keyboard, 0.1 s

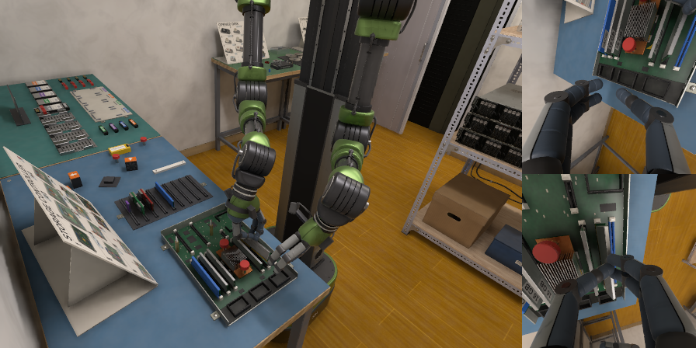R 19 642 630, 23 97 6, 74 -22 64, 0, tips 0 -1 141, 12 6 146, -12 6 146. L 85 587 491, -64 73 -22, 49 61 62, 19, tips 0 19 146, 12 -17 147, -12 -17 147. Base. Camera 702, 4 57 82, 100 -7 0

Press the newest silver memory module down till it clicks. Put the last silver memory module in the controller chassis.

L> f1 w2 i2 q3 j2
